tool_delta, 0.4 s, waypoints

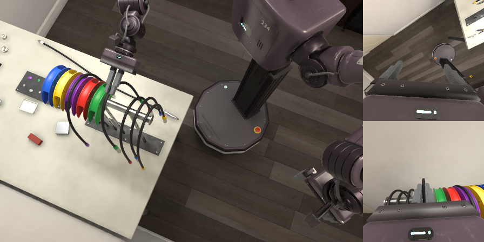R -227 888 363, -36 34 -87, -92 0 38, 8. L 346 807 32, 0 100 0, -54 0 84, 110. Base. Camera 2220, 0 96 28, 100 0 0

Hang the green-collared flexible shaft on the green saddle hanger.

R498531501500502500492 L500500500500500500500 B500500500
